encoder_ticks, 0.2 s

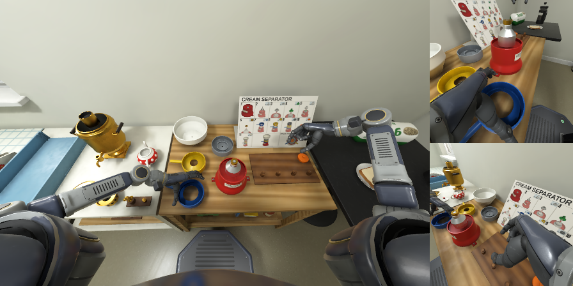R joints 69 59 -59 67 98 -93 -27, 470 -342 233, -30 49 -82, 86 52 0, 32, tips 15 14 124, 15 79 125, 6 44 74, -10 40 66, -21 39 60. L joints 72 63 -127 95 115 -34 -34, 333 112 54, -40 -41 -82, -72 69 0, 96, tips 15 36 107, 21 -130 107, 4 -130 109, -12 -131 105, -30 -124 85. Torso joints 598. Base. Head 0 52. Camera 108 -1 713, 61 0 -79, 0 -100 0
2831,2725,1379,2815,3159,986,1743,32,15,14,124,15,79,125,6,44,74,-10,40,66,-21,39,60,2867,2763,608,3125,3353,1661,1661,96,15,36,107,21,-130,107,4,-130,109,-12,-131,105,-30,-124,85,598,0,0,2048,2047,2640

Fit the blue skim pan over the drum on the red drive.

2831,2726,1380,2815,3160,986,1743,32,15,14,124,15,79,125,6,44,74,-10,41,66,-21,39,59,2866,2735,599,3089,3361,1661,1624,96,15,36,107,21,-130,107,4,-131,109,-12,-130,105,-30,-125,84,598,0,0,2048,2049,2640
